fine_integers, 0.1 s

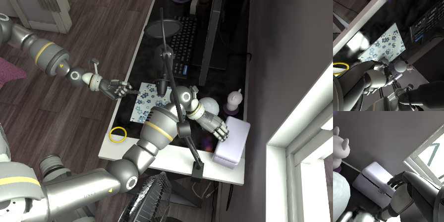R 773 -196 87, 12 -21 -97, 48 -84 25, 69, tips 12 -2 104, 18 79 106, 3 81 106, -10 81 102, -23 82 89. L 601 102 153, 66 -64 39, -26 30 92, 0, tips 28 -66 79, 24 -92 102, 4 -34 54, -8 -32 49, -19 -31 46. Camera 382 -459 957, 29 42 -86, 83 -56 0
77273,-19640,8673,28024,7408,947,6892,1212,-168,10420,1768,7894,10566,338,8074,10581,-1040,8058,10229,-2301,8185,8897,60086,10241,15291,10880,4857,6768,0,2780,-6579,7937,2408,-9202,10211,443,-3378,5418,-837,-3182,4946,-1861,-3147,4572

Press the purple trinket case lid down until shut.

77468,-20190,8015,28310,7439,796,6630,1220,-158,10423,1769,7972,10472,281,7654,10749,-1040,8105,10255,-2302,8196,8902,60188,10215,15323,10886,4852,6773,0,2773,-6543,7969,2400,-9098,10269,445,-3380,5409,-841,-3210,4955,-1848,-3149,4570
